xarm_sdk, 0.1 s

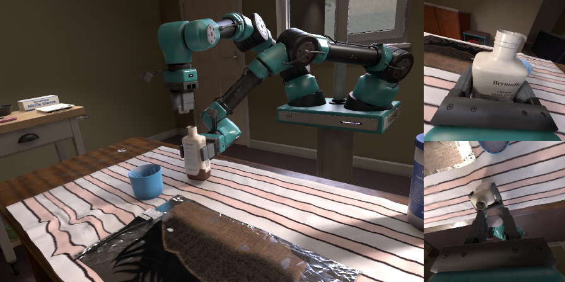R 842 -116 241, 5 0 -100, -3 -100 0, 31. L 855 -79 104, 99 17 0, 17 -99 -1, 69. Camera 1365 534 394, -66 -69 -31, -69 71 -10
right.set_servo_cartesian([842.2, -115.5, 240.7, 179.9, -2.7, -1.9])
right.set_gripper_position(280)
left.set_servo_cartesian([855.0, -79.4, 104.1, -102.5, -89.6, -67.7])
left.set_gripper_position(620)

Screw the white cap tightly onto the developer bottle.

right.set_servo_cartesian([843.3, -92.9, 230.7, 179.8, -2.1, -1.3])
right.set_gripper_position(209)
left.set_servo_cartesian([853.0, -79.8, 95.1, -134.1, -89.9, -35.6])
left.set_gripper_position(572)
